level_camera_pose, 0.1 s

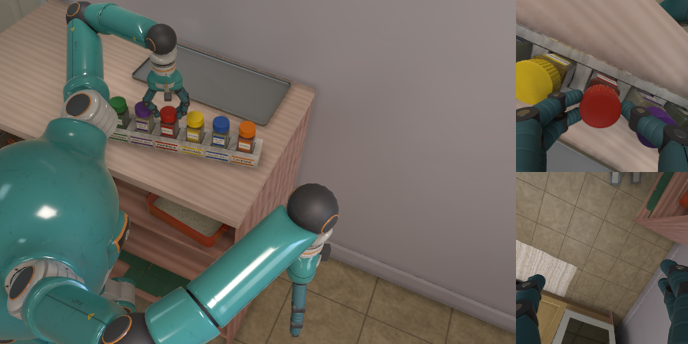R 122 797 419, 0 100 0, -6 0 100, 126, tips 0 -75 146, 12 74 147, -12 74 147. L -170 953 1013, 1 100 0, -99 1 -17, 40, tips 0 28 145, 12 -29 147, -12 -28 147. Base. Camera 1947, 6 76 65, 100 -8 0
R531699355500600500494500600126t500500500i500500500m500500500 L458738503501600500401501483040t500500500i500500500m500500500 B500500500

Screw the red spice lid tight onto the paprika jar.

L458737503501600500401501483048t500505500i500495500m500495500
